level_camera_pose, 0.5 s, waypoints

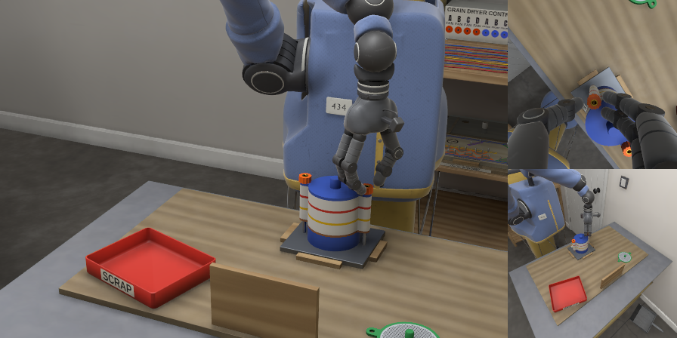R 222 700 1505, 0 100 -1, -88 -1 -47, 31, tips 0 -27 176, 15 27 178, -15 26 178. Base. Camera 874, 0 41 91, 100 1 0
R556675626500600499412499453031t500500500i500500500m500500500 B500500500

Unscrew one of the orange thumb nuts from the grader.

R555675625500600500412500548031
